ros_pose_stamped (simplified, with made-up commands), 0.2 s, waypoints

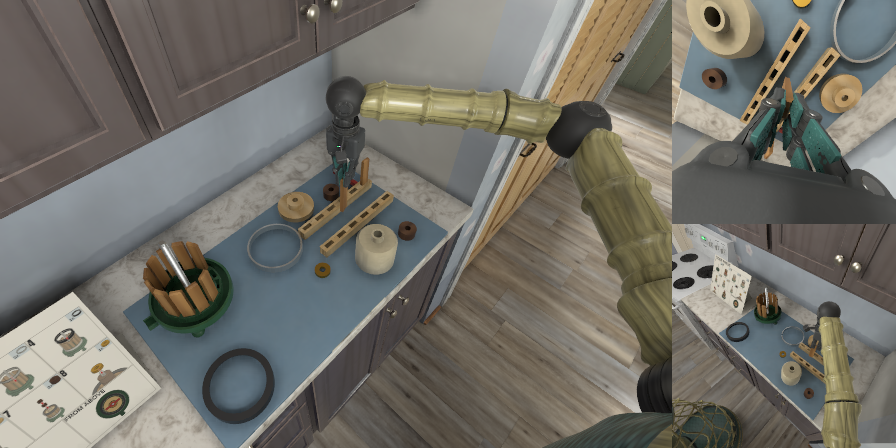R 808 -365 221, -1 -2 -100, 96 29 -1, 9. Base. Camera 336 187 923, 42 -46 -78, -74 -68 0
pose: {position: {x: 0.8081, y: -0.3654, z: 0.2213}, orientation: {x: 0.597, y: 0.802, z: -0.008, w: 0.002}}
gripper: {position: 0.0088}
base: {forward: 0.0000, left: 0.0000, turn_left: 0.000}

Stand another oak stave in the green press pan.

pose: {position: {x: 0.8197, y: -0.3142, z: 0.2223}, orientation: {x: 0.554, y: 0.832, z: -0.004, w: 0.000}}
gripper: {position: 0.0000}
